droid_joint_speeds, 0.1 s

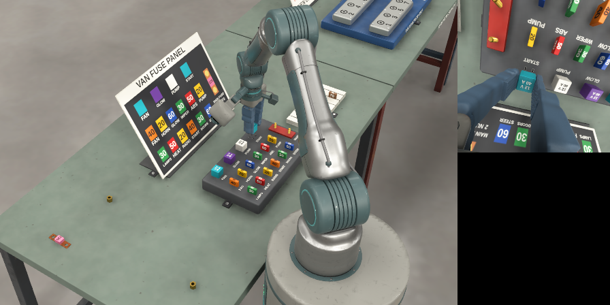R joints 59 46 94 0 40 -41, 336 -509 87, 0 0 -100, 30 95 0, 26. Torso joints 240. Base. Camera 24 973 1346, 18 -72 -67, -97 -25 0

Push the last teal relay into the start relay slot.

[0.00, 0.01, -0.01, 0.00, 0.00, -0.01, 1.00, 0.000, 0.000, 0.000, 0.00]
